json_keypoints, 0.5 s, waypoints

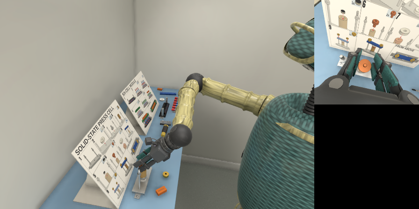R 527 299 111, 58 33 -74, 49 -87 0, 35. Base. Camera 79 753 737, 56 -68 -47, -76 -65 3
{"arm": {"points": [456.6, 259.0, 199.7, 513.1, 322.8, 110.8, 540.1, 274.8, 110.6]}, "base": [0.0, 0.0, 0.000]}

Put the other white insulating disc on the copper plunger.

{"arm": {"points": [452.3, 256.9, 204.8, 505.8, 325.9, 115.8, 538.8, 267.4, 115.7]}}
